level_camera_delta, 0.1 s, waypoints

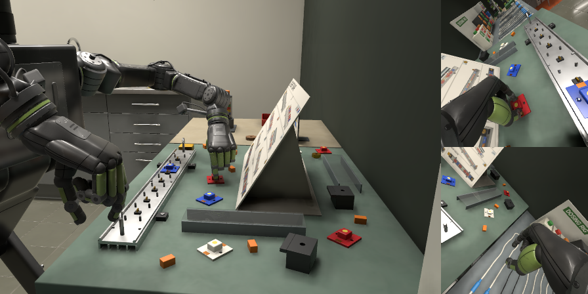R -168 217 436, 0 100 -1, 99 0 13, 15, tips 15 26 124, 15 68 125, 6 44 75, -10 40 66, -21 39 60. L -16 346 936, 0 100 0, -11 0 99, 6, tips 15 -32 124, 15 -62 125, 7 -44 71, -10 -40 63, -21 -39 57. Base. Camera 368, 0 28 96, 100 0 0

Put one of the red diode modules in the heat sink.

R500500500500500499499t500499500i500500500m500500500r500500499l500500499 L500499500499500500494t504470487i506530485m500500497r500500498l501500498
